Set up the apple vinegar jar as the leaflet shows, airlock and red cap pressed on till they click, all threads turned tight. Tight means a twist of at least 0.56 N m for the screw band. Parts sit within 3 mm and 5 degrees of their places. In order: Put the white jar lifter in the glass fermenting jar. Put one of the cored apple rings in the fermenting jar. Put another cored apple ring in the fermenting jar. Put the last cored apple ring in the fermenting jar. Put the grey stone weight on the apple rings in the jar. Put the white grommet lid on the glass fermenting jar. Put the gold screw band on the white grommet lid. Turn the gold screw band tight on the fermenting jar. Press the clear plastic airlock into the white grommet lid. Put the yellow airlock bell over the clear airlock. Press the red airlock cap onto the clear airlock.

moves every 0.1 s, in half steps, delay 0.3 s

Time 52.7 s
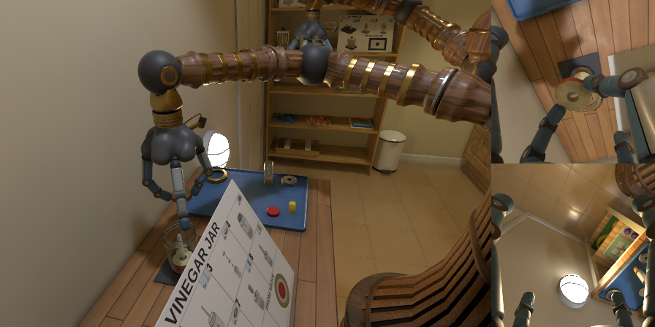C530 R569558566500600500451500413196t500390679i609500679m500609679r391500679e671507578 L461598382500600501596500528043t500532678i615500677m499470677r385500677e548535441

hold
hold
hold
hold
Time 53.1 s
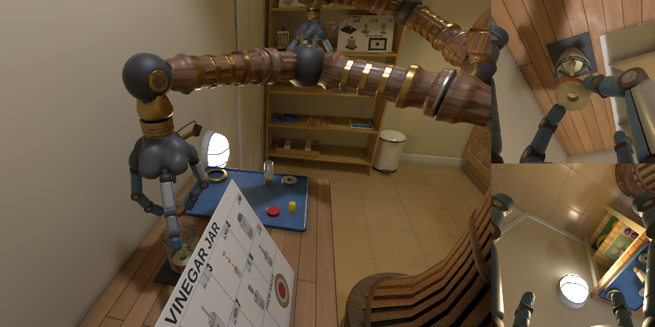C530 R568558565500600500451500413196t500390679i609500679m500609679r391500679e671507577 L460598370501600500596499527043t500532678i615500677m499470677r384500677e542535434

hold
L501518497
L498536497
L496544498
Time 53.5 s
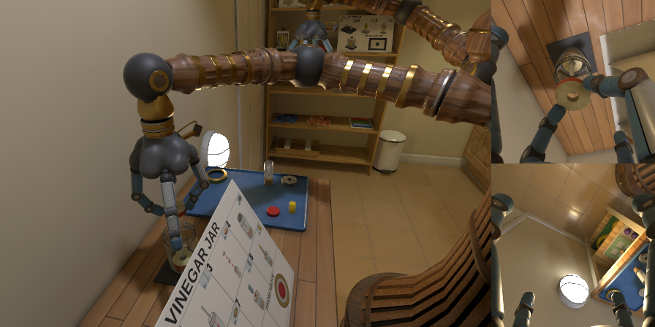C530 R569558566500600500451500413196t500390679i609500679m500609679r391500679e671507577 L460598370501600500596499527043t500532678i615500677m499470677r385500677e542535434

L499542498501502502500e501520502
L502538499e501514502
L502530499
L502516499
